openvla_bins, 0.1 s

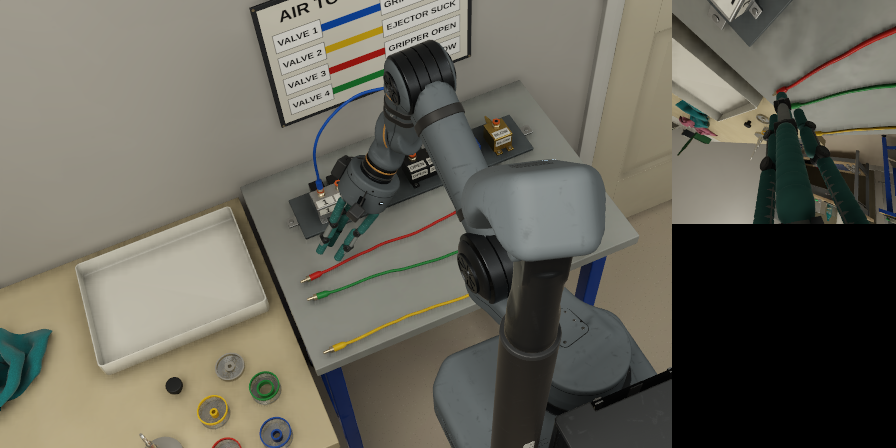R -9 45 1604, -41 70 58, 81 0 58, 28. Base. Camera 1403, -13 -57 -81

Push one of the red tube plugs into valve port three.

126 131 130 128 128 128 57 128 128 128
